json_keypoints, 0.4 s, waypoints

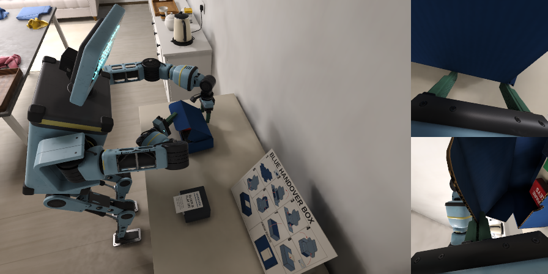R 463 64 178, 81 57 15, 18 0 -98, 2. L 644 119 81, -8 -8 -99, 0 100 -8, 90. Base. Camera 336 -804 997, 21 63 -75, 96 -29 3
{"right": {"points": [366.1, -3.8, 159.8, 461.4, 64.1, 188.6, 465.4, 64.0, 166.9]}, "left": {"points": [652.9, 128.6, 200.5, 643.9, 174.0, 77.0, 643.3, 64.7, 85.4]}, "base": [0.0, 0.0, 0.000]}

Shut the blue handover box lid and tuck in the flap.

{"right": {"points": [381.1, -5.8, 111.2, 459.4, 63.2, 175.5, 480.6, 63.2, 130.1]}, "left": {"points": [646.9, 128.1, 197.4, 637.9, 173.3, 73.8, 637.4, 64.0, 82.5]}, "base": [-0.6, -0.1, 0.001]}
